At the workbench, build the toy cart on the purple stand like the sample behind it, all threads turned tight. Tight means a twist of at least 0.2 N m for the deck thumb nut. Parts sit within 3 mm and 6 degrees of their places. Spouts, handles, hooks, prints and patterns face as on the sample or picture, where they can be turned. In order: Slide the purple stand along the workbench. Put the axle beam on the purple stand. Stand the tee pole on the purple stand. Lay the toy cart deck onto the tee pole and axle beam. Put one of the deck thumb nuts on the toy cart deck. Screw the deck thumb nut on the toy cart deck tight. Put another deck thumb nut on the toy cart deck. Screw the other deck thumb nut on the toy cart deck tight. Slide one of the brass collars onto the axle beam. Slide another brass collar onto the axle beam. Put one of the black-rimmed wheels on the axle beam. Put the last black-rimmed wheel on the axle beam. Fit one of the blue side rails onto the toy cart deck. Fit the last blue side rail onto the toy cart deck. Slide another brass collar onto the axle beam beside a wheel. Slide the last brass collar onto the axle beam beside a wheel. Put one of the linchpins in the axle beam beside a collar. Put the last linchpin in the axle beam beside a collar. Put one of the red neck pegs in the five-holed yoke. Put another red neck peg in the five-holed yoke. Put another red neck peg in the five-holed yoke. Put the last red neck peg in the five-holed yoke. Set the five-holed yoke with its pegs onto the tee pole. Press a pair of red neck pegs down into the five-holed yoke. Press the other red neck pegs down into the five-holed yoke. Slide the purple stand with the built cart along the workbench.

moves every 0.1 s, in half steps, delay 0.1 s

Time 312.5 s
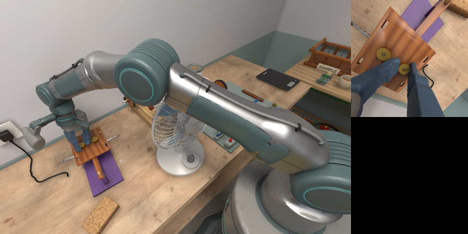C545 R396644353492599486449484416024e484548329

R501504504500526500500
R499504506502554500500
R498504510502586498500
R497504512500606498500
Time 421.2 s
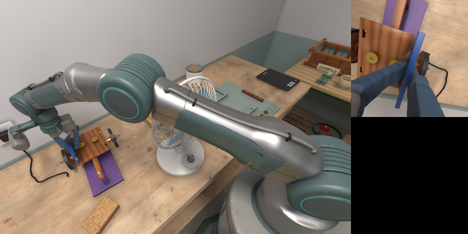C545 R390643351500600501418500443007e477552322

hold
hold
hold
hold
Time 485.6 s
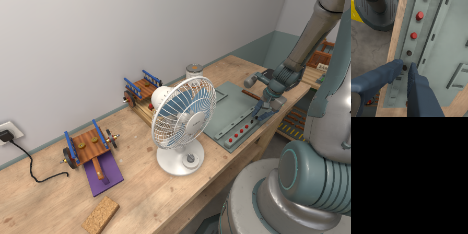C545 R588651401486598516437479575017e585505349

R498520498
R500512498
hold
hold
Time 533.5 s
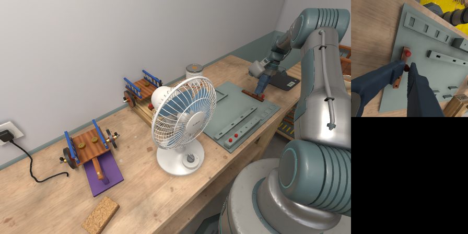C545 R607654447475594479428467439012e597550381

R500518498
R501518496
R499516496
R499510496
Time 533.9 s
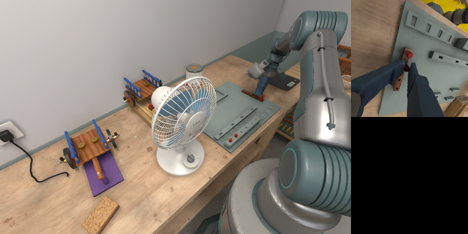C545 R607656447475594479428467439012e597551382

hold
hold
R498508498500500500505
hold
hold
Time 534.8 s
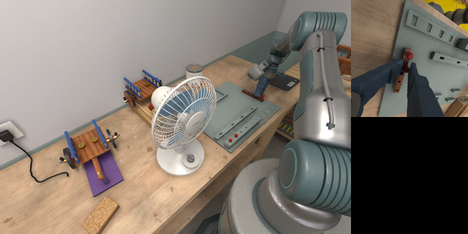C545 R607657447475594479428467439017e597552382

R497446495
R485436474500492500500
R463442438500474500500
R442456405500460500500
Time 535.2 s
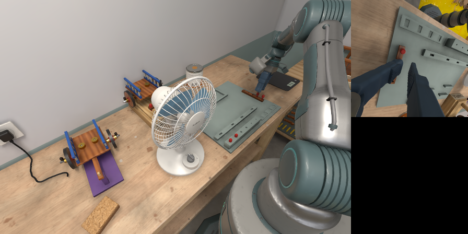C545 R605647444476595478431467436017e596544379

R431470388500454500500
R427482381500450500500
R427486379498450500500
R427488379498448500500
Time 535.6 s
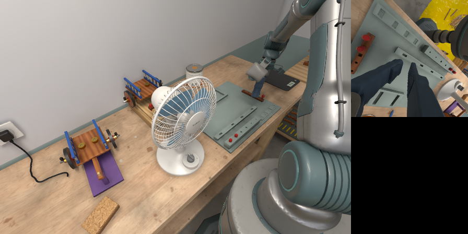C545 R591641422485595473455469416017e586524369

R425490378500448500500
R425490378500450500500
R427490381500450500500
R432494386498452500500
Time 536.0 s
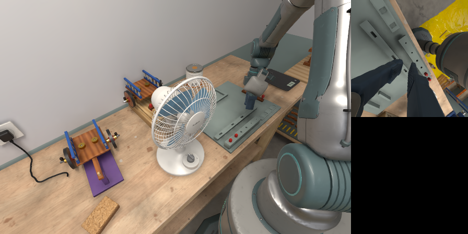C545 R576639397496595470487469406017e574509356

R434498393498454502500
R442506405498460502500
R449518419500466502500
R464536441500476500500
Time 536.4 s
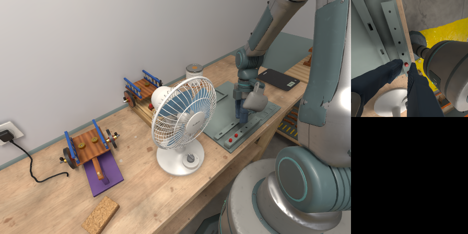C545 R563639377506595470516469406017e564500344

R484550470
R496552491
R500540500500500502500
R500524500
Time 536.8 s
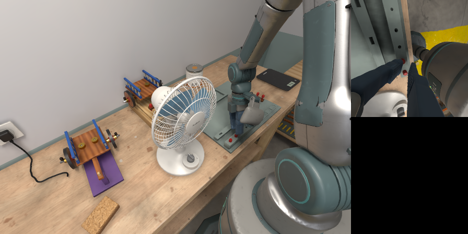C545 R560648371508595470523469408017e560502347

hold
R500504498
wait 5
R502514498
R502526498
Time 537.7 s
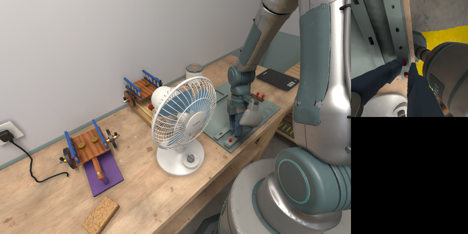C545 R560650372508595470524469408017e560504350

R502532498
R500528498
R501518496
hold
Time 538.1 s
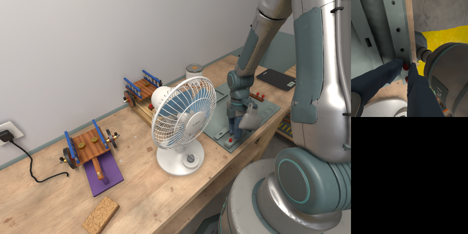C545 R560656372508595470524469408017e560508354

hold
R500502498500500500493
hold
hold
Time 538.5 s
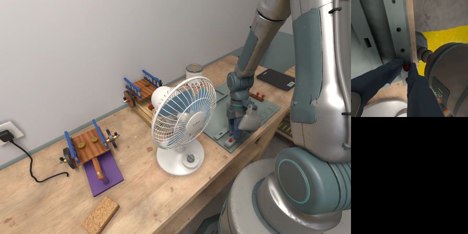C545 R560656372508595471524470408017e560508355

hold
hold
hold
R500486498
R500470498
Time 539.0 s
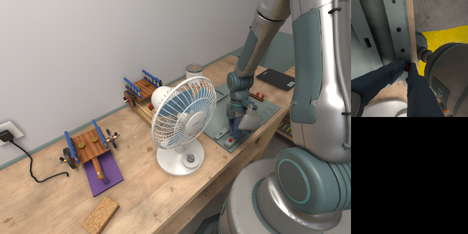C545 R560656372508595470524469408012e560508355

R501454496
R502446500
R512440521500508500500
R524440549498520500500
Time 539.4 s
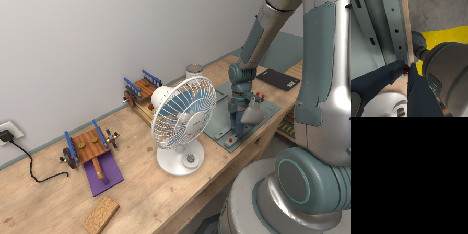C545 R560648372508595471524470408012e561503348

R539458581498532500500
R550478606498540500500
R555494619498544500500
R556498622500546500500
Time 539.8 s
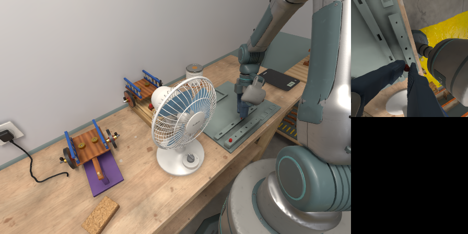C545 R568638390500595468501468405012e567503349

R556500622500548500500
R558502622500548500500
R558504624500546500500
R558502624502546498500
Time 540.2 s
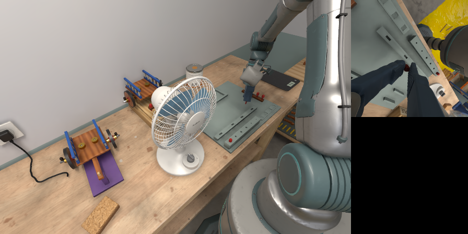C545 R580638416489594468470467411012e576515362

R556502622502546498500
R553506617502546500500
R551510610500542500500
R547514601500538500500
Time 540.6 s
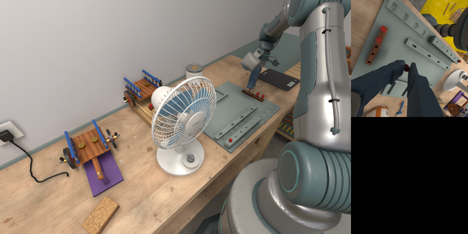C545 R591638441480594473443466425012e585531374

R540526585502532498500
R530540566502526498500
R516552537502516500500
R505556513502506500500
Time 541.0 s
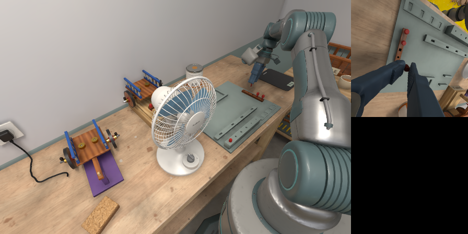C545 R598642456475594477430466438012e592552384

R500548500
R498534498
hold
R500506498
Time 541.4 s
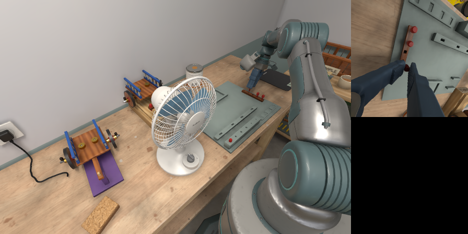C545 R599651458474594478428466439012e593559386

hold
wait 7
R499504496
R497510493500500498500
hold
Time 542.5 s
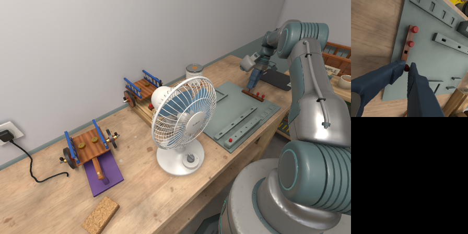C545 R599652458475594478428466439012e593559386

hold
hold
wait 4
R498504498
R498508498
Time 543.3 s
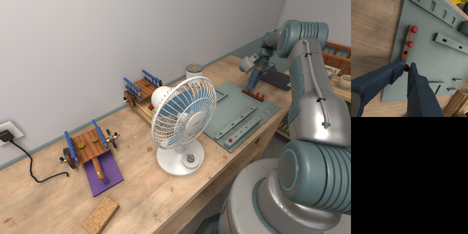C545 R598653457475594478428467439012e592559386

R498510498
R500510498
R501510496
R501514496
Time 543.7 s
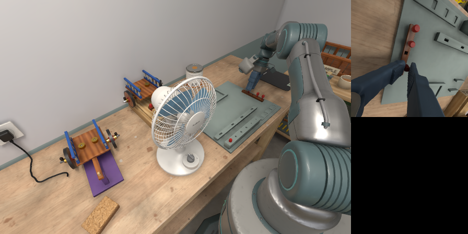C545 R598655458475594478428467439012e592560386

R501516496
R499518496
hold
hold
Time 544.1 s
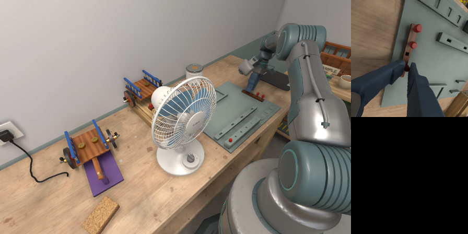C545 R598657458475594478428467439012e592561386

R499508496500500500505
hold
hold
hold
hold
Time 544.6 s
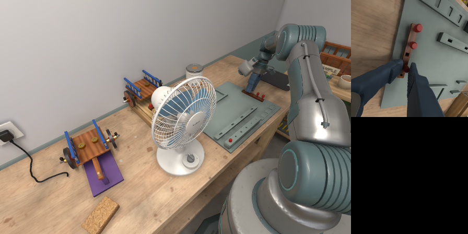C545 R598658457475594478428467439017e592561387

R498492498
R499482496
R496462489
R491448475500498500500
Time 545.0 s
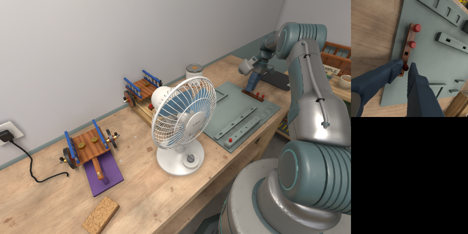C545 R598656457475594478428467439017e592560386

R478440446502492500500
R465446412500488500500
R456456389500484500500
R453468383500478500500
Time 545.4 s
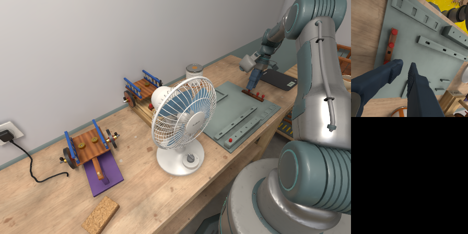C545 R594646447476595478431468436017e589542380

R452480378500474500500
R449488375498470500500
R449496375498468500500
R448500377498466500500
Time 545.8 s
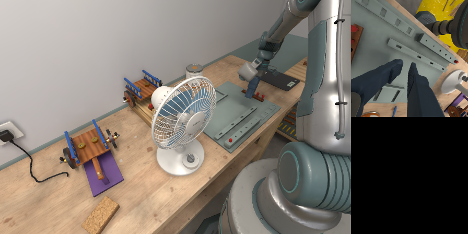C545 R584641423481595475442469424017e582521367

R448504377498466502500
R446506377498464502500
R446506379500462500500
R443504380500458500500
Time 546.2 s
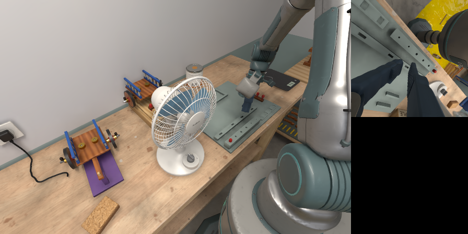C545 R572642396488595471465469412017e575509356

R440502384500452500500
R435500389498446500500
R432500404500436500500
R435506428500434502500
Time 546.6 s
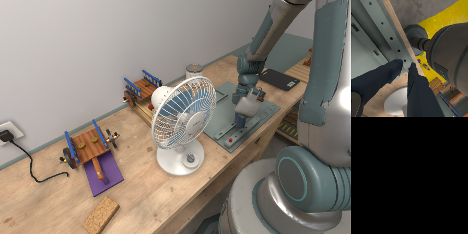C545 R561642375498595469493469405017e565501345

R458526458500454502500
R483544484498480502500
R498544498
R500532500
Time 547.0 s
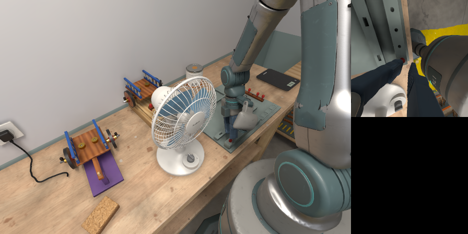C545 R552648365508595470524469408017e556500343

R500516498
hold
hold
hold
hold
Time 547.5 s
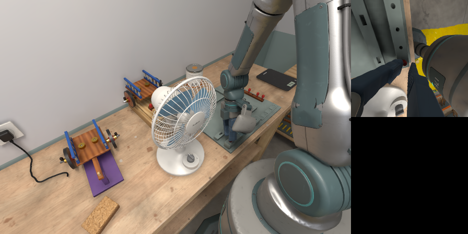C545 R552650365508595470524469408017e555503347

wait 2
R502514498
R504526499
R504532499
R502528498
R500518498
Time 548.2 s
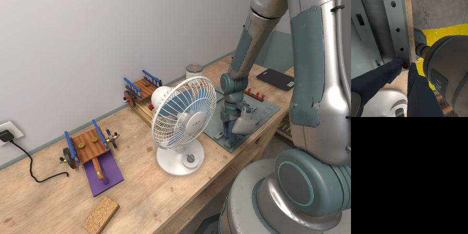C545 R552654365508595470524469408017e555506351

hold
hold
R500502498500500500494
hold
hold
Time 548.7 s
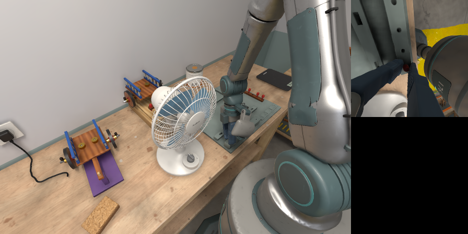C545 R552656365508595470524469408017e554507352

hold
hold
hold
R500486498
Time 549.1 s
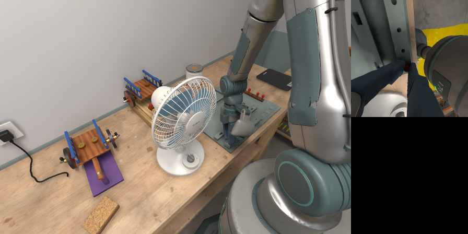C545 R552656365508595470524469408012e554507353

R500470498
R501454496
R502446500500502500500
R510438519500508500500
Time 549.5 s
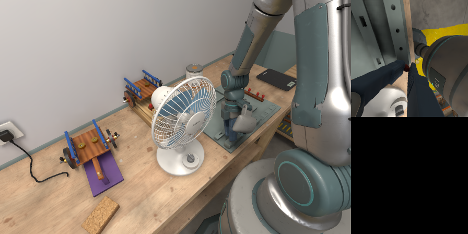C545 R552649365508595470524469408012e555503348

R520436546500516500500
R536454578500526500500
R546476605498534500500
R553492619498540500500
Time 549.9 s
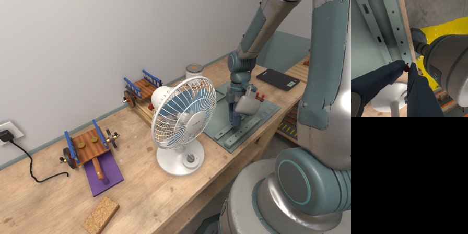C545 R557638377503595470511469405012e561499342

R554498623498542498500
R554500623500542498500
R553502625500540498500
R555502626502540498500
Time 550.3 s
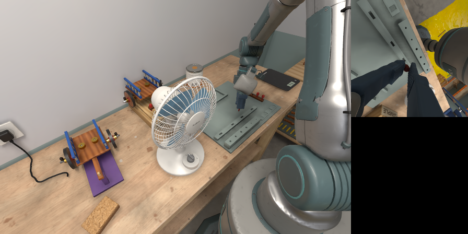C545 R568637403494595468483467407012e569508355

R555504626502542500500
R555502626500542500500
R553504625500542500500
R552504623502540498500
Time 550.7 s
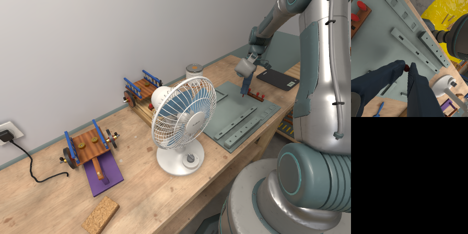C545 R579637429485594470457466416012e577522368

R551506616502540498500
R547510609502536498500
R544518602502534500500
R534530584502528500500
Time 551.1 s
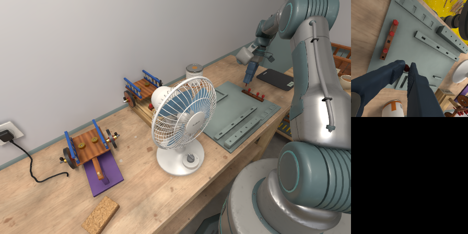C545 R589638452478594474436467431012e585541380

R527544562502520500500
R513554532502512498500
R504558511
R498546500
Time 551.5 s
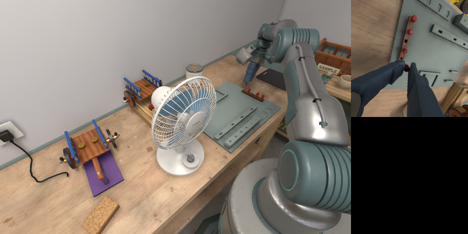C545 R594645463475594477428466439012e590564388

R498534498
R498516498
hold
hold
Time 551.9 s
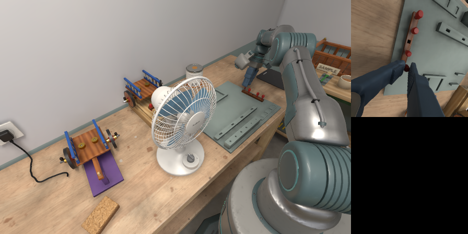C545 R594652464475594478428467439012e590567389

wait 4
R499506496502500498500
R497512495
R497510495502500498500
R499504496
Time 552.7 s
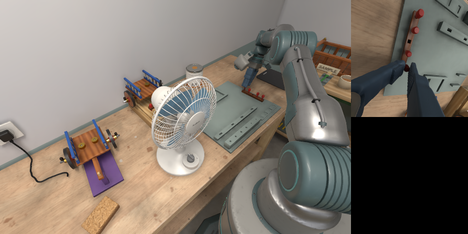C545 R594653463476595479427468439012e589566388

hold
hold
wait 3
R498504498
R498508498
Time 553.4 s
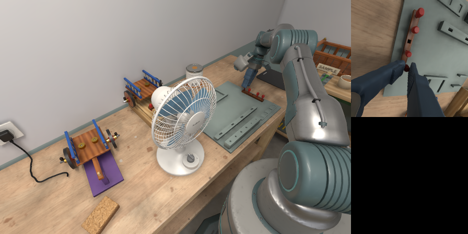C545 R593654463476595479427469439012e589565388

R498512498
R500514498
R501518496
R501520496
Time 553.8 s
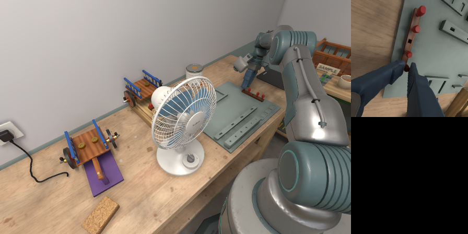C545 R593655463476595479427469439012e589566388

hold
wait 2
R499508496500500500511
hold
hold
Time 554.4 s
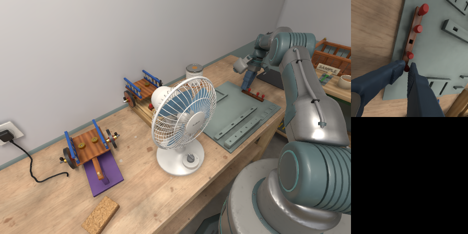C545 R593657463476595480427469439012e589567389

hold
hold
hold
R501496496
